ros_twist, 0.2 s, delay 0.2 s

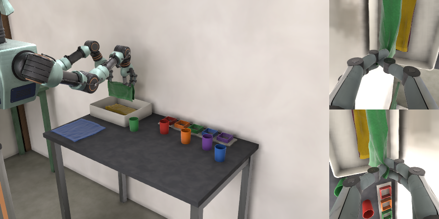R 749 -85 221, 37 14 -92, 93 0 37, 0, tips 0 -5 144, 12 8 148, -12 13 144. L 748 96 220, 36 -14 -92, -93 0 -37, 0, tips 0 -5 141, 12 0 145, -12 -16 144. Base. Camera -631 -1407 844, 73 57 -38, 61 -79 -1

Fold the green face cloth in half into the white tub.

right_twist: {linear: {x: -0.006, y: -0.006, z: 0.004}, angular: {x: 0.00, y: 0.00, z: 0.00}}
right_gripper: {position: 0.000}
right_thumb: {thumb_x: 0.000, thumb_y: 0.000, thumb_z: 0.000}
right_index: {index_x: 0.000, index_y: 0.000, index_z: 0.000}
right_middle: {middle_x: 0.000, middle_y: 0.000, middle_z: 0.000}
left_twist: {linear: {x: -0.006, y: -0.006, z: 0.005}, angular: {x: 0.00, y: 0.00, z: 0.00}}
left_gripper: {position: 0.000}
left_thumb: {thumb_x: 0.000, thumb_y: 0.000, thumb_z: 0.000}
left_index: {index_x: 0.000, index_y: 0.000, index_z: 0.000}
left_middle: {middle_x: 0.000, middle_y: 0.000, middle_z: 0.000}
cmd_vel: {linear: {x: -0.005, y: -0.006}, angular: {z: 0.00}}
